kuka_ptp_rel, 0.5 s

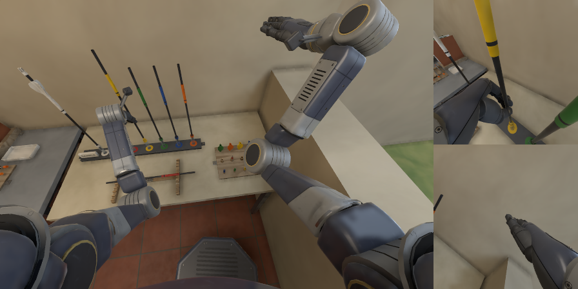R joints -18 67 29 95 1 -98 -30, 617 -154 551, 44 16 -88, 83 30 47, 28, tips 55 104 74, 26 140 101, 5 153 102, -18 145 97, -40 123 85. L joints 10 34 16 77 -14 -65 49, 629 412 245, 43 -21 -88, -42 -91 0, 1, tips 15 -38 125, 23 -52 125, 6 -56 126, -9 -40 59, -20 -38 54. Torso joints 637. Base. Camera 108 4 789, 59 2 -81, 4 -100 0

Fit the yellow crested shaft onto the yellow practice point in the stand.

R: GRIP(28.2)
L: PTP_REL {A1 0.01, A2 -3.29, A3 0.37, A4 -5.31, A5 -0.05, A6 8.22, A7 1.62}
L: GRIP(0.0)
